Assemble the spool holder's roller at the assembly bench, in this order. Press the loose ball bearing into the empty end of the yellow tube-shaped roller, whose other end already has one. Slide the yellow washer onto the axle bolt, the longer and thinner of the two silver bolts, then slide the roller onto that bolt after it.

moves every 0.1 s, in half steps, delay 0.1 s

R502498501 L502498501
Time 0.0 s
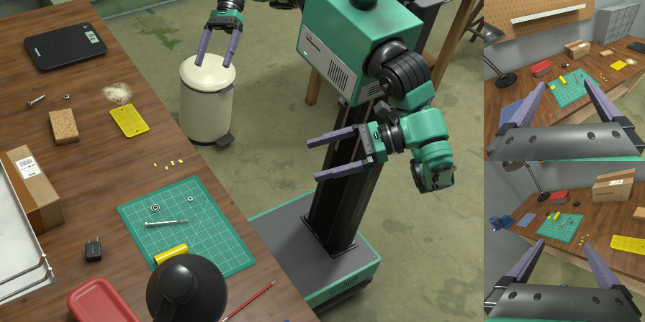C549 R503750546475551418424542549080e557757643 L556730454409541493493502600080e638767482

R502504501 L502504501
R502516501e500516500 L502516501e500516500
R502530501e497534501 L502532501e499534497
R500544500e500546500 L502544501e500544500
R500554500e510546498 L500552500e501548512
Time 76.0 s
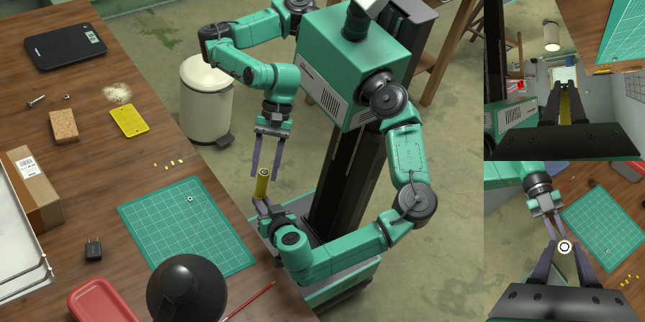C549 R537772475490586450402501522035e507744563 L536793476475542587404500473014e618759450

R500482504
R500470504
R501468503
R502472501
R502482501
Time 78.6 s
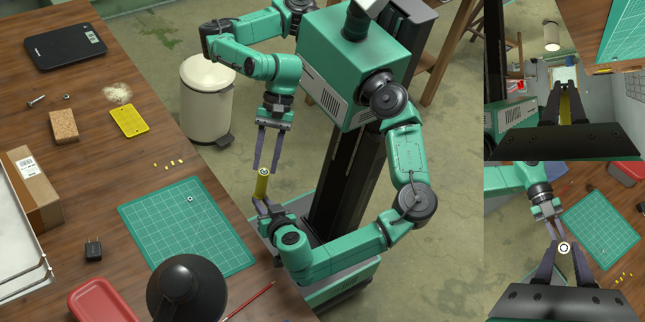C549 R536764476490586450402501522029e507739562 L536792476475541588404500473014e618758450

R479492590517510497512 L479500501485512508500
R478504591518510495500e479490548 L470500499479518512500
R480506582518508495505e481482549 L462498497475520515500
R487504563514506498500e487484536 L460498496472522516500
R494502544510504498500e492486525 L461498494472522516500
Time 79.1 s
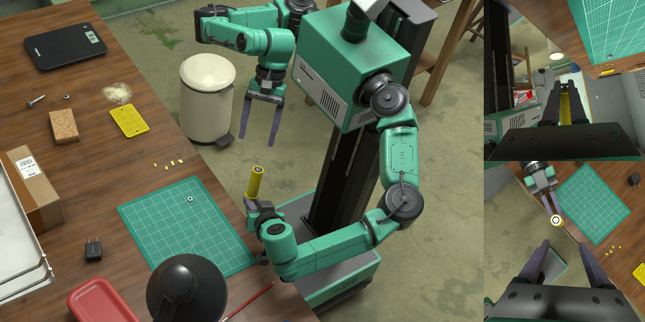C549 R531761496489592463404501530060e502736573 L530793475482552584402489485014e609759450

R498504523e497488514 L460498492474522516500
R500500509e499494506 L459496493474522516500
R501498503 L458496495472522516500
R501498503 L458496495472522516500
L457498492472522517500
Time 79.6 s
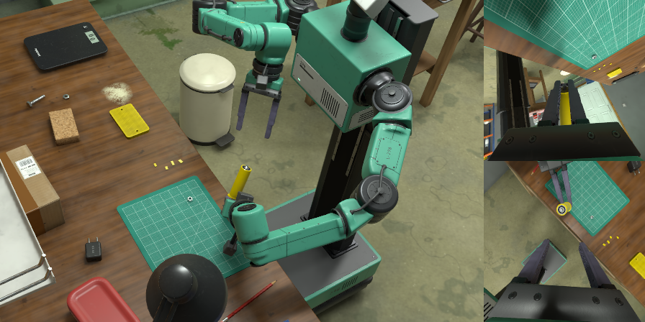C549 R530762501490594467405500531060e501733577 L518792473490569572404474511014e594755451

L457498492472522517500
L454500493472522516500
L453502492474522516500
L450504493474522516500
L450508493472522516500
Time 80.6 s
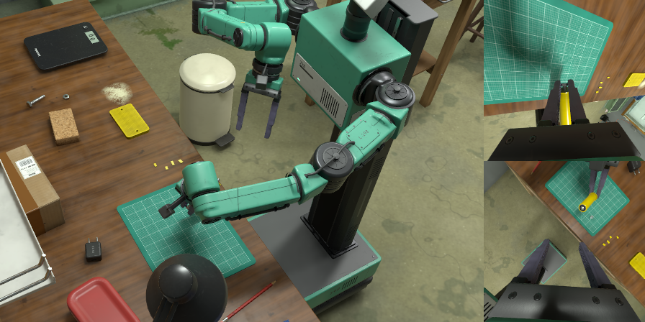C549 R530762501490594467405500531060e501733577 L491796467488593535430467563014e569745464

L448506493472522517500
L451506492474522516500
L453506492474522516500
L461510494473522518500
L469512496472522517500
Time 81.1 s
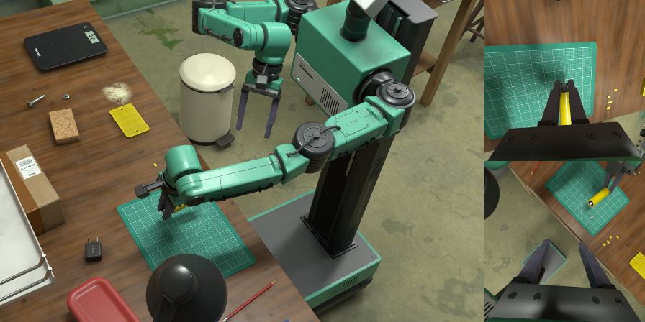C549 R530762501490594467405500531060e501733577 L476798465478597512452478585014e560742475

L478514496474522516500
L483514498474522516500
L483514498474522516500
L485514499478520514500
L490516502485514508500
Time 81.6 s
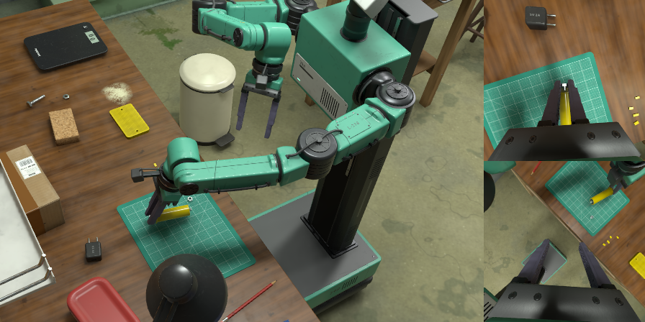C549 R530762501490594467405500531060e501733577 L470802463466594496471494596014e563744471

L496516503493508505500
L501510503
hold
hold
hold
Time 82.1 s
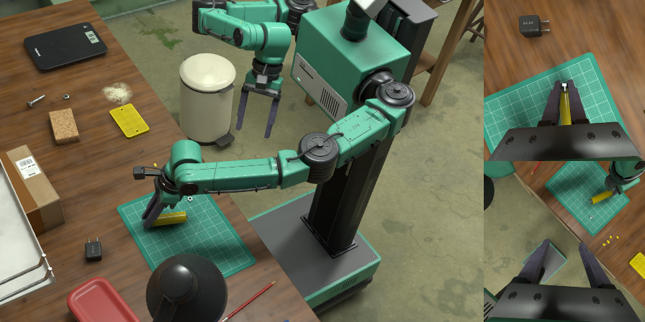C549 R530762501490594467405500531060e501733577 L468805463461592492478500598014e564745470

hold
hold
R503500499
L502500501
hold
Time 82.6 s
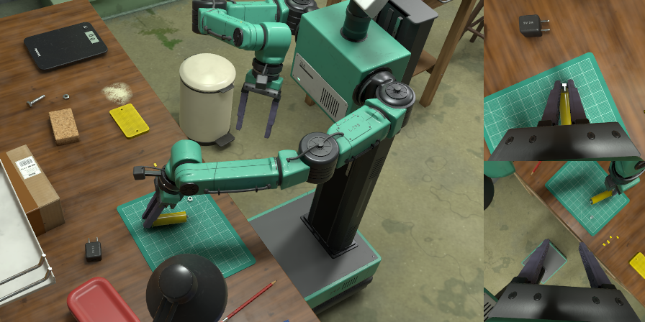C549 R530762501490594467405500531060e501733577 L468805463461592492478499598014e564745470

hold
L502500501498500499500
L502500501498500499512
hold
hold
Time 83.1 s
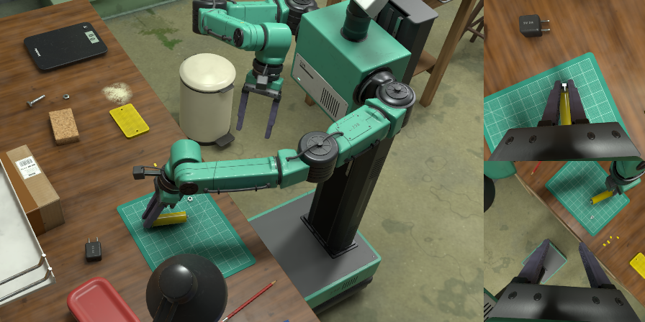C549 R530762501490594467405500531060e501733577 L468805463461592491478500598014e563745470

hold
L499496502
L493496501
L487496500
L486498497
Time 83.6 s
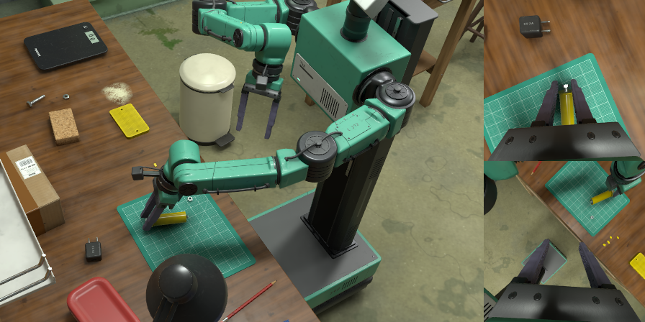C549 R530762501490594467405500531060e501733577 L467805463461592491478500598026e562745471

L490498497
hold
L501498503
L504498502500500500474
hold
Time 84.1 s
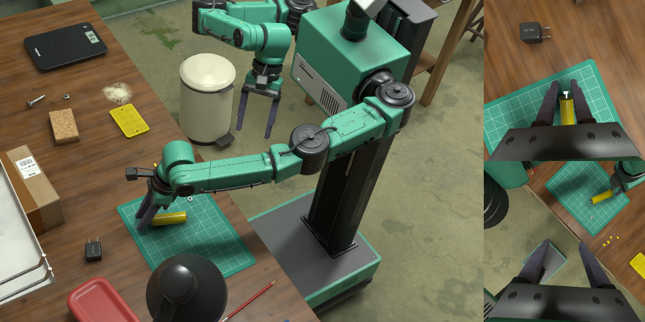C549 R530762501490594467405500531060e501733577 L464805462461592491478500598026e559745476

hold
hold
hold
L508498502
L513498504
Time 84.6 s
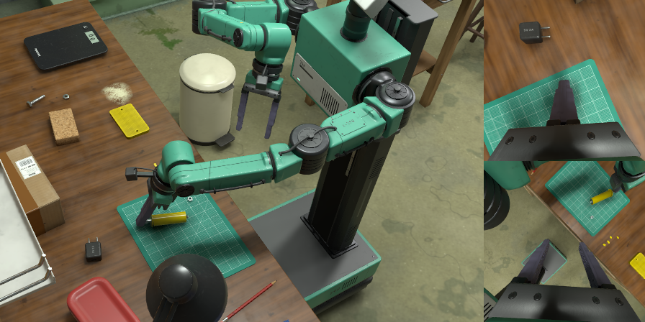C549 R530762501490594467405500531060e501733577 L464806462461592491478500598000e559745476

L518498504
L520498505
L518498504
L518498504
L513498504
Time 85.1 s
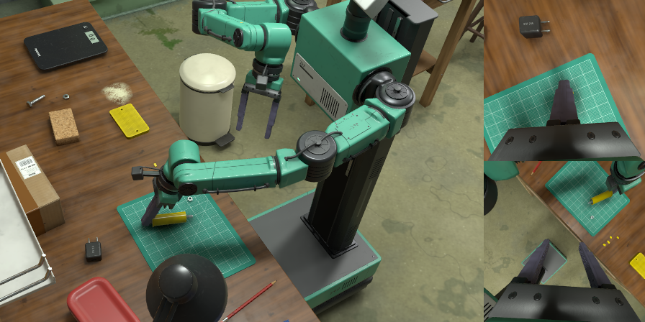C549 R530762501490594467405500531060e501733577 L468806463461592491478500598000e564745469

hold
hold
hold
L502496501500500500510
L491484500499500502506
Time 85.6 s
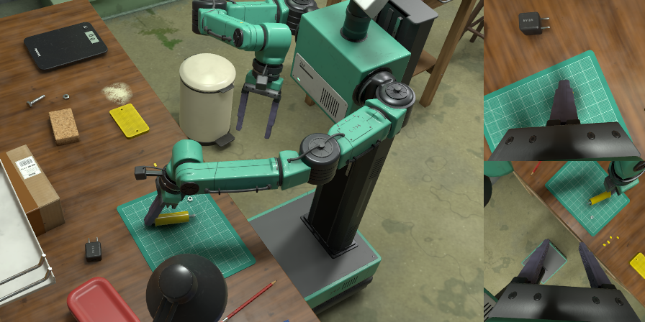C549 R530762501490594467405500531060e501733577 L469806463461592491478500598000e564745469

L484466497499500502511
L496440494500498500500
L519418489501496498532
L550414480502494496500
L572422471501492494517
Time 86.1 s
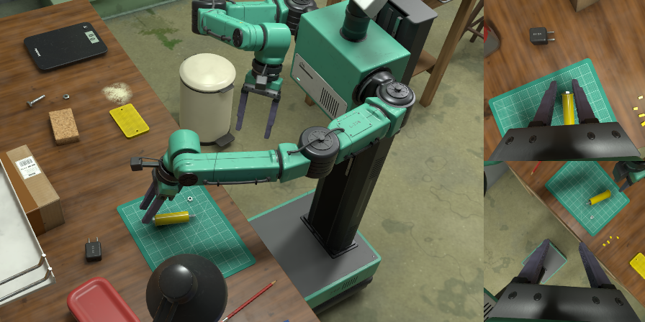C549 R530762501490594467405501531060e501733577 L468794462461592491477500597035e564740469

L577430466501492494500
L573436469503492495507
L555450478503492495500
L538466485
L521482494500498496500
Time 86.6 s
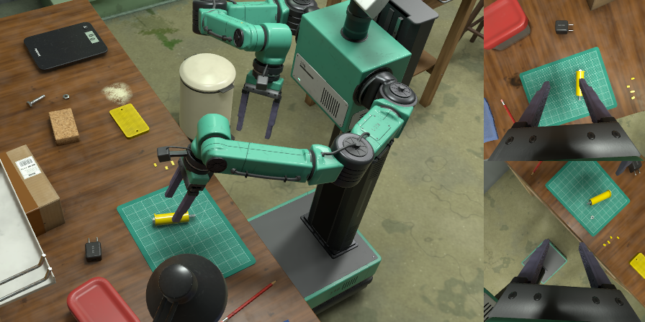C549 R530762501490594467405500531060e501733577 L485776454466593490470500595059e577732458

hold
hold
hold
hold
hold
hold
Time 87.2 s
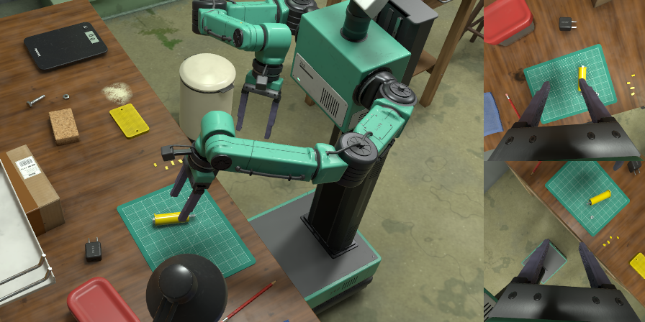C549 R530762501490594467405500531060e501733577 L488774453468594489469500595059e578731457

hold
hold
hold
hold
hold
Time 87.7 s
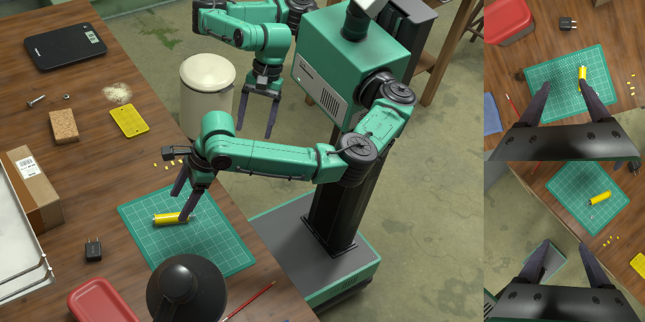C549 R530762501490594467405500531060e501733577 L488774453468594489469500595059e578731457

done
